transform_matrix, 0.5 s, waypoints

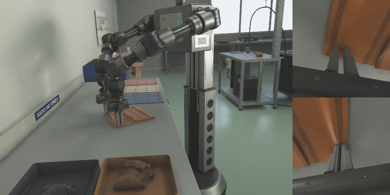R 564 -103 836, 0 0 -100, 100 -9 0, 4. L 582 93 840, 0 0 -100, -100 9 0, 11. Base. Camera 1126 1220 1321, -52 -81 -27, -83 55 -5
right matrix: 0.093 0.996 -0.004 0.564 0.996 -0.093 0.004 -0.103 0.004 -0.004 -1.000 0.836; gripper: 0.004
left matrix: -0.089 -0.996 -0.003 0.582 -0.996 0.089 0.003 0.093 -0.003 0.003 -1.000 0.840; gripper: 0.011
base: 0.000 0.000 0.000

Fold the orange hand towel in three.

right matrix: 0.092 0.996 -0.007 0.563 0.996 -0.092 0.005 -0.103 0.004 -0.008 -1.000 0.832; gripper: 0.006
left matrix: -0.090 -0.996 -0.005 0.583 -0.996 0.090 0.004 0.093 -0.004 0.006 -1.000 0.840; gripper: 0.043
